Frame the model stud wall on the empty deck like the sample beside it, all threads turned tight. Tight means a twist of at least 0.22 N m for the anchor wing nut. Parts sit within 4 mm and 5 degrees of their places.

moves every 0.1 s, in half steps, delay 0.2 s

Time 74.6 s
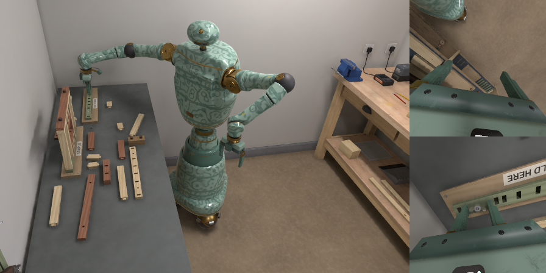C537 R328790740499600499528500404042e397724763 L548779571500600500575500434110e599678589

R502498500502390500500
R500498500502390500500
R500500500500390500500
R500500500500390500500
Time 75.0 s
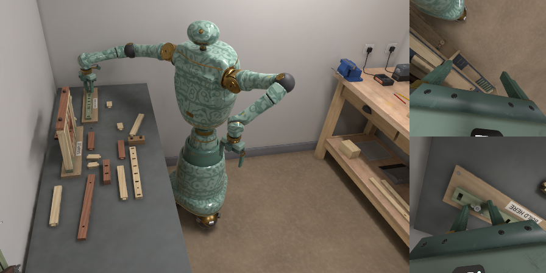C537 R328790740499600499589500455042e397724763 L548779571500600500575500434110e599678589

R500498500500390500500
R500500500502390500500
R500500500502390500500
R500500500500390500500
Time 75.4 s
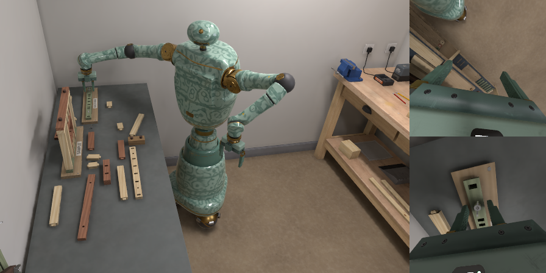C537 R328790740499600499594501535042e397725763 L548779571500600500575500434110e599678589

R500498502500390500500
R502498502502390500500
R502500500502388500500
R500500498500388500500
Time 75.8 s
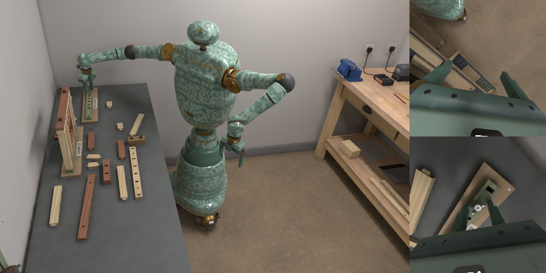C537 R328790740499600499538501593042e397727762 L548779571500600500575500434110e599678589

R500500500500390500500
R500500500500398500460
R500498500500430500460
R500498500500470500460
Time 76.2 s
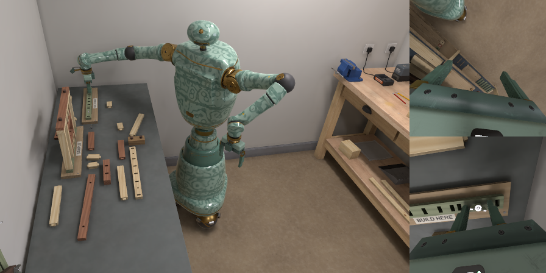C537 R328790740499600499457500590042e397728762 L548779571500600500575500434110e599678589

R502498500500504500500
R502498500500532500500
R502498500500566500500
R500500500500596500500
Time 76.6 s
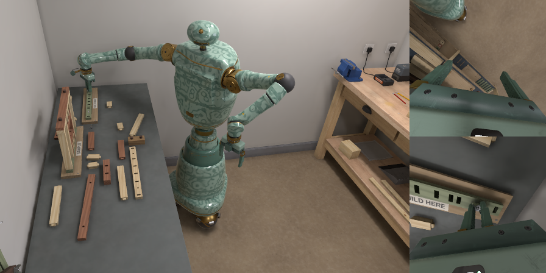C537 R328790740499600499433500574013e397729762 L547779571500600500575500434110e599678589

R500500500500610500500
R500498500500612500500
R502498500500612500500
R502500500500612502500
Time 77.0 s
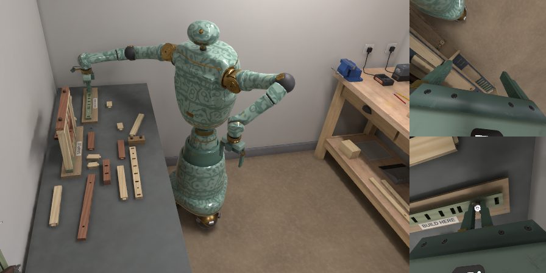C537 R328790740499600500489500599013e397728762 L548779571500600500575500434110e599678589

R502498500498610502500
R502498500498610500500
R502498500498610500500
R502498500500612500500
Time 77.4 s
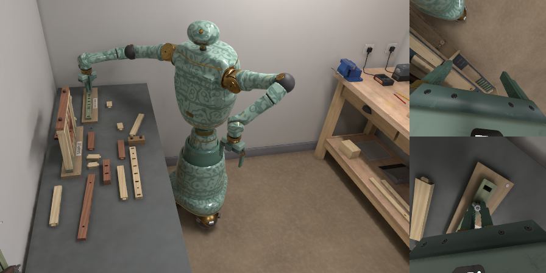C537 R328790740499600500566501575013e397726763 L548779571500600500575500434110e599678589

R502498500500612500500
R502498500498610500500
R502498500498610500500
R502498500498610500500
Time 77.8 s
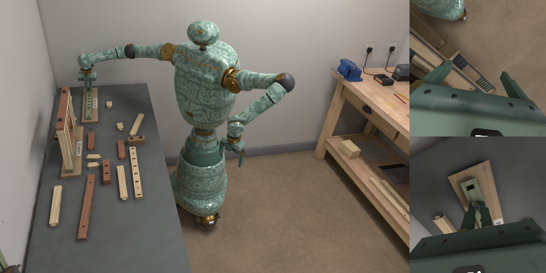C537 R328790740499600500600501502013e397725763 L547779571500600500575500434110e599678589

R502498500500610500500
R502498500500612500500
R502498500498612500500
R502498500498610500500
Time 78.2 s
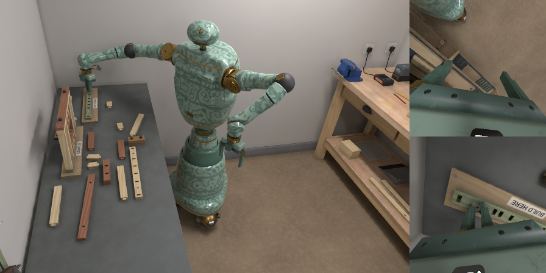C537 R328790740499600500569500428013e397724763 L547779571500600500575500434110e599678589

R502498500498610500500
R502498500500610500500
R502500500500612500500
R502500500500612500500
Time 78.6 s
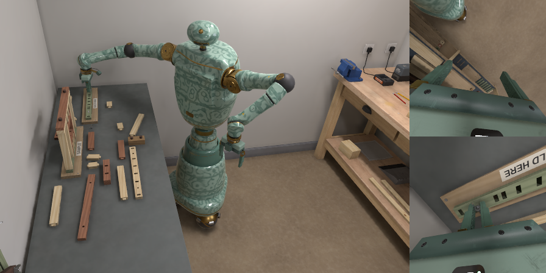C537 R328790740499600500494499400013e396724763 L547779571500600500575500434110e599678589

R502500500498610502500
R502498500498610502500
R502498500500610500500
R502498500500610500500
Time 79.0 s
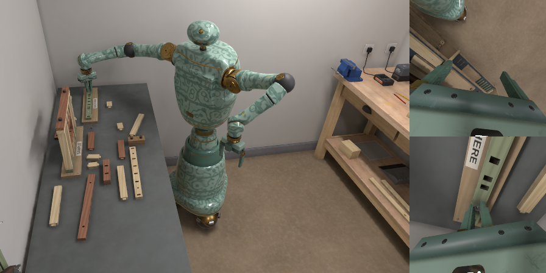C537 R328790740499600500422499437013e396723763 L548779571500600500575500434110e599678589

R502498500498612500500
R502498500498604500500
R502498500500564500500
R502498500500524500500
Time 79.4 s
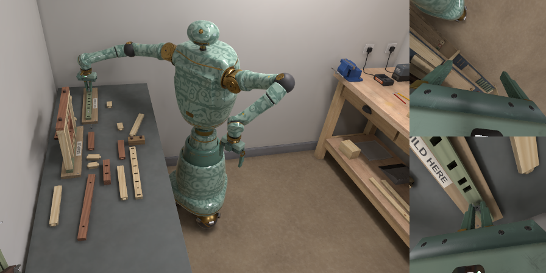C537 R328790740499600499401499515013e396722763 L547779571500600500575500434110e599678589

hold
hold
R502498500500486500529
R502498500500470500500
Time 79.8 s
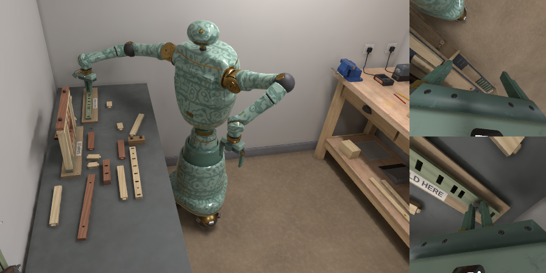C537 R328790740499600499410500543013e396722763 L547779571500600500575500434110e599678589

R502498500500438500500
R500500500500406500500
R500500500500392500500
R500500500502390500500
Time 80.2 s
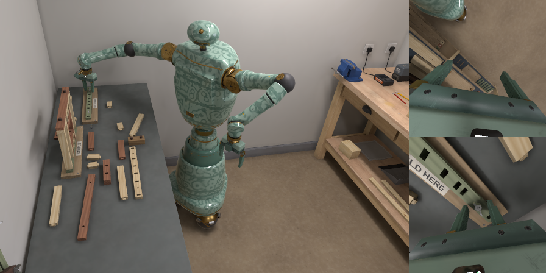C537 R328790740499600499402499520042e396722763 L548779571500600500575500434110e599678589

R500498500502390500500
R500500500500390500500
R500500500500390500500
R502500500500390500500
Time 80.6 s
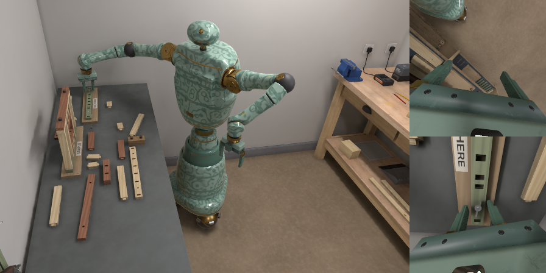C537 R328790740499600500418499442042e396723763 L548779571500600500575500434110e599678589

R502498500502390500500
R500498500502390500500e500498500
R500500500502390498500
R500500502500390498500
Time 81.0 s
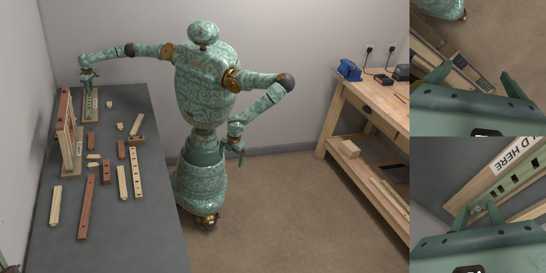C537 R328790740499600499487499401042e397724763 L548779571500600500575500434110e599678589

R500500500500390500500
R500498500500390500500
R502498502502390500500
R500498500502390500500
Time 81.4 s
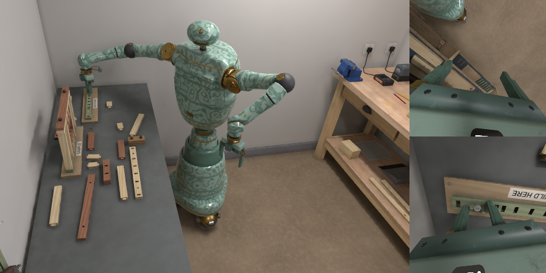C537 R328790740499600499564500423042e397724763 L548779571500600500575500434110e599678589

R500500500500390500500
R500500500500390500500
R502500500502390500500
R500498500502388500500
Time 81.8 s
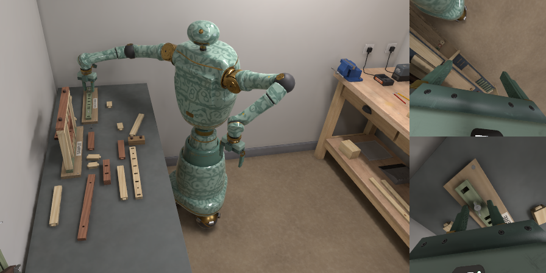C537 R328790740499600499600501495042e397725762 L548779571500600500575500434110e599678589

R500500500500390500500
R500500500500390500500
R500500500500390500500
R500498500500390500500
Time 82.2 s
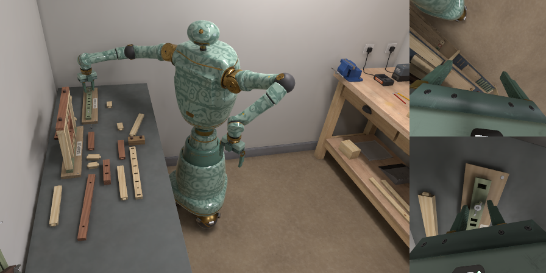C537 R328790740499600499571501570042e397727762 L548779571500600500575500434110e599678589

R500498500502390500500
R502500500502390500500
R502500500500390500500
R500500502500396500460
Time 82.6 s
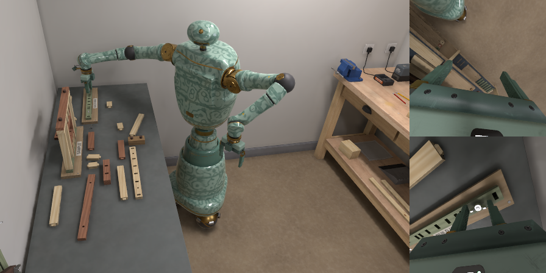C537 R328790740499600500497500600042e397728762 L548779571500600500575500434110e599678589

R500498500500430500460
R500498498500470500474
R500498500500504500500
R500498500500532500500
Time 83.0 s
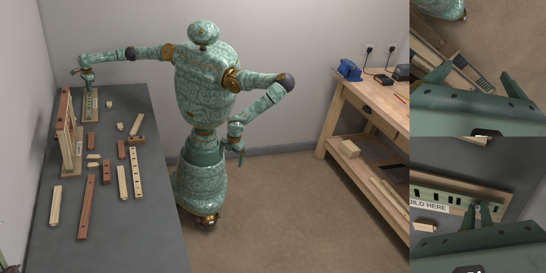C537 R328790740499600499433500574013e397729762 L548779571500600500575500434110e599678589

R500498498500566500500
R500498500500596500500
R500498500500608500500
R500498500500610500500
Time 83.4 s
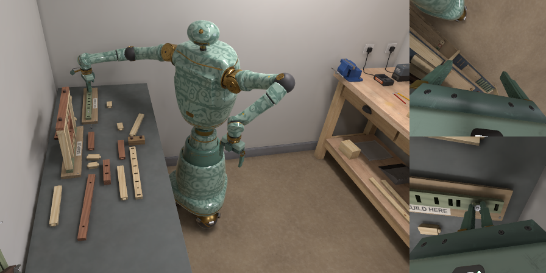C537 R328790740499600499451500587013e397729762 L548779571500600500575500434110e599678589

R500498500500610502500
R500498500500612502500
R500498500500612500500
R500498500498610500500
